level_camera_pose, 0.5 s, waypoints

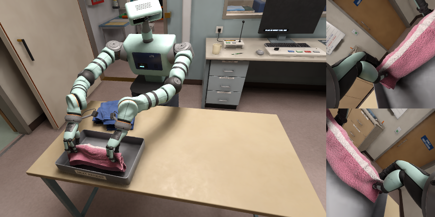R -398 565 486, -3 98 -20, -13 -21 -97, 7, tips 13 25 105, 18 44 106, 3 45 106. L -219 565 442, -7 98 -19, 34 21 92, 6, tips 15 -32 103, 18 -52 105, 3 -50 106. Base. Camera 653, -3 60 80, 100 5 0
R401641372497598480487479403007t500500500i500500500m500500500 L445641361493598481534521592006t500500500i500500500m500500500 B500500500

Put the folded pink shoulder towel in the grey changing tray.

R401645374498598483486482403000t506545473i495467479m502483490 L446645363494598483534518592000t504463476i499529485m501517491
